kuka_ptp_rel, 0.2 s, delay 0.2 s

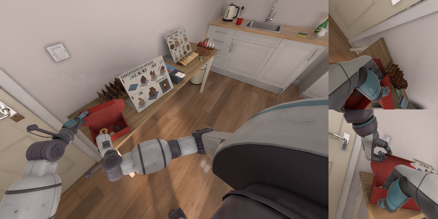R joints 41 24 -72 109 -37 -77 100, 612 68 833, 57 18 -80, 81 -28 52, 12, tips 21 35 153, 23 80 154, 9 55 93. L joints 29 28 -24 109 37 -46 129, 736 65 977, 49 -87 0, -57 -32 76, 2, tips 25 -40 152, 25 -72 152, 9 -54 85. Torso joints 533. Base. Camera 135 -46 1507, 53 -38 -76, -58 -81 0

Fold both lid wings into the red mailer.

R: PTP_REL {A1 0.40, A2 0.19, A3 0.54, A4 1.74, A5 0.88, A6 -1.05, A7 -1.44}
R: GRIP(13.7)
R: SET_thumb({thumb_x -0.1, thumb_y -0.9, thumb_z 0.0})
R: SET_index({index_x -0.8, index_y 2.6, index_z 0.0})
L: PTP_REL {A1 3.01, A2 0.76, A3 0.74, A4 -2.96, A5 7.72, A6 -6.57, A7 1.40}
L: GRIP(22.1)
L: SET_thumb({thumb_x -0.9, thumb_y 2.7, thumb_z 0.3})
L: SET_index({index_x -0.8, index_y -4.2, index_z 0.7})
L: SET_middle({middle_x 0.0, middle_y 0.2, middle_z 1.6})
